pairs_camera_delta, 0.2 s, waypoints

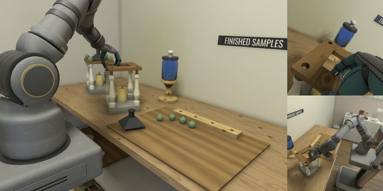R -155 -140 980, -8 83 55, 95 -10 29, 35, tips 13 16 104, 18 63 105, 3 63 105. Base. Camera 1199, 2 -95 -30

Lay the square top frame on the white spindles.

position x=-1 y=+18 z=+6 rotation rx=-0.2 ry=+0.1 rz=+0.5 grip=-15 thumb thumb_x=+1 thumb_y=+20 thumb_z=-5 index index_x=+0 index_y=-14 index_z=-3 middle middle_x=+0 middle_y=-6 middle_z=-2 | base forward=+0 left=+0 turn_left=+0.0
